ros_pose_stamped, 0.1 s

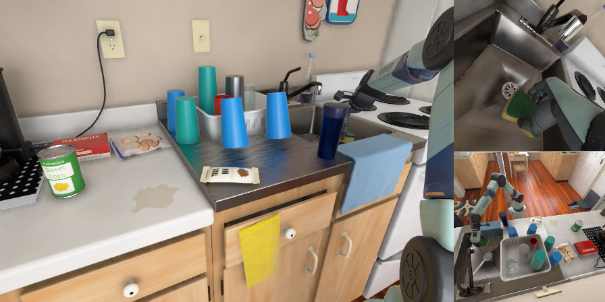R 144 -673 3, 0 1 -100, 51 -86 -1, 41, tips 17 13 125, 21 70 126, 4 68 126, -13 65 122, -28 64 109. Camera 251 313 362, 30 -85 -44, -94 -34 0
pose: {position: {x: 0.1439, y: -0.6726, z: 0.0027}, orientation: {x: -0.965, y: -0.263, z: 0.002, w: 0.004}}
gripper: {position: 0.0415}
thumb: {thumb_x: 0.0167, thumb_y: 0.0125, thumb_z: 0.1248}
index: {index_x: 0.0212, index_y: 0.0700, index_z: 0.1261}
middle: {middle_x: 0.0038, middle_y: 0.0680, middle_z: 0.1255}
ring: {ring_x: -0.0126, ring_y: 0.0646, ring_z: 0.1222}
little: {little_x: -0.0275, little_y: 0.0641, little_z: 0.1090}

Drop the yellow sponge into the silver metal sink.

pose: {position: {x: 0.1440, y: -0.6726, z: 0.0008}, orientation: {x: -0.965, y: -0.263, z: 0.002, w: 0.003}}
gripper: {position: 0.0260}
thumb: {thumb_x: 0.0154, thumb_y: 0.0213, thumb_z: 0.1242}
index: {index_x: 0.0212, index_y: 0.0669, index_z: 0.1247}
middle: {middle_x: 0.0038, middle_y: 0.0663, middle_z: 0.1250}
ring: {ring_x: -0.0120, ring_y: 0.0621, ring_z: 0.1219}
little: {little_x: -0.0270, little_y: 0.0646, little_z: 0.1087}
